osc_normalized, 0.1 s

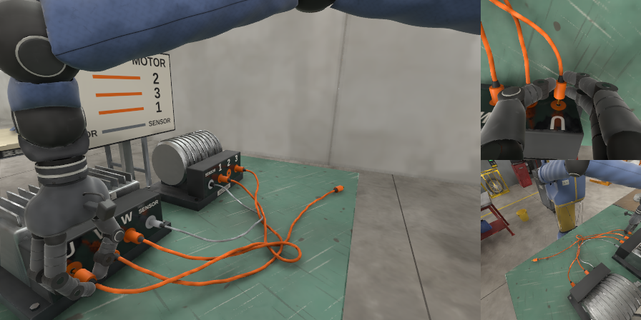R 768 246 80, 0 0 -100, -33 94 0, 12, tips 0 -19 176, 15 13 177, -15 17 178. Base. Camera 360 299 389, 67 -68 -30, -71 -70 1

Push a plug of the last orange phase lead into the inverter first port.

[0.011, 0.008, -0.003, 0.000, 0.000, 0.000, 1.00, 0.000, 0.000, 0.000, 0.000, 0.000, 0.000, 0.000, 0.000, 0.000, 0.000, 0.000, 0.000]
